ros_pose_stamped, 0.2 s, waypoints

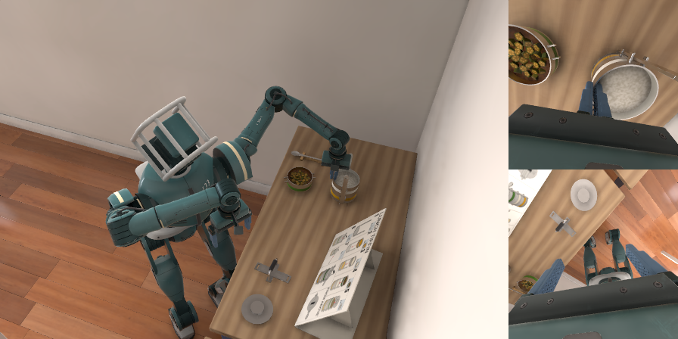R 351 24 328, 0 0 -100, 0 -100 0, 110. L 203 605 98, 1 0 -100, 75 66 1, 4. Base. Camera 1081 -361 1527, -57 37 -74, 55 83 -1
right_pose: {position: {x: 0.3513, y: 0.0239, z: 0.3276}, orientation: {x: -1.000, y: 0.000, z: 0.000, w: 0.001}}
right_gripper: {position: 0.1100}
left_pose: {position: {x: 0.2033, y: 0.6050, z: 0.0980}, orientation: {x: 0.410, y: 0.912, z: 0.004, w: 0.003}}
left_gripper: {position: 0.0040}
base: {forward: 0.0000, left: 0.0000, turn_left: 0.000}

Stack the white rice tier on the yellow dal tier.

right_pose: {position: {x: 0.3515, y: 0.0241, z: 0.3277}, orientation: {x: -1.000, y: 0.000, z: 0.000, w: 0.001}}
left_pose: {position: {x: 0.2033, y: 0.6050, z: 0.0970}, orientation: {x: 0.411, y: 0.912, z: 0.005, w: 0.003}}
left_gripper: {position: 0.0200}
base: {forward: -0.0001, left: -0.0002, turn_left: 0.000}
